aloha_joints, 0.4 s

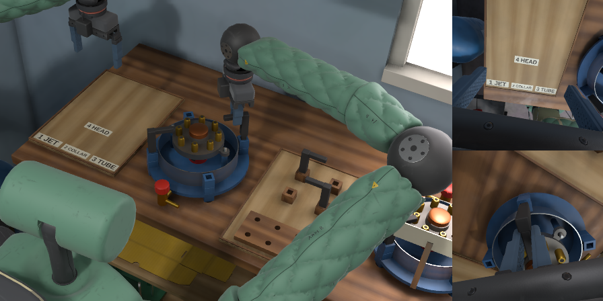R joints 134 30 -112 108 -54 82 -64, 652 -27 146, 0 0 -100, -74 -67 0, 11. L joints 133 60 -100 112 120 -106 52, 606 329 222, 0 0 -100, -5 -100 0, 110. Torso joints 329. Camera -453 -546 1188, 65 32 -69, 47 -88 4
[2.314, 1.054, -1.752, 1.963, 2.086, -1.852, 0.899, 1.00, 2.337, 0.518, -1.951, 1.886, -0.947, 1.427, -1.113, 0.10, 0.329]

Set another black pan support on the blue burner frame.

[2.314, 1.054, -1.752, 1.963, 2.086, -1.852, 0.899, 1.00, 2.328, 0.519, -1.955, 1.896, -0.957, 1.416, -1.106, 0.00, 0.329]
